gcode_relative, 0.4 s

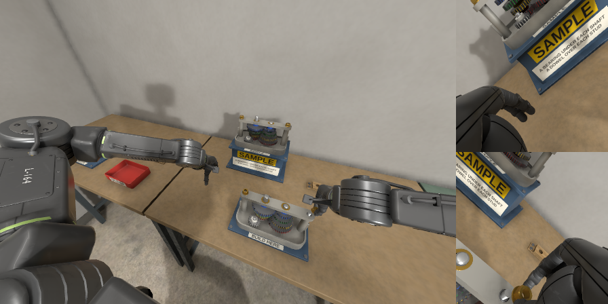R 465 -110 170, 0 -1 -100, 100 1 0, 6, tips 14 25 105, 14 49 106, 6 37 53, -9 35 47, -18 35 43. L 496 262 130, 0 0 -100, -100 -9 0, 75, tips 13 4 104, 20 -83 105, 5 -83 105, -8 -34 55, -17 -33 50. Base. Camera 134 35 577, 72 30 -62, 39 -92 0

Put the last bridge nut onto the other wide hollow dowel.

T1 G91 G1 X0.2 Y3.3 Z-4.0 A-0.4 B0.1 C-0.1 S0.0
T2 G91 G1 X-0.1 Y-0.5 Z0.2 A0.0 B0.0 C0.0 S74.4
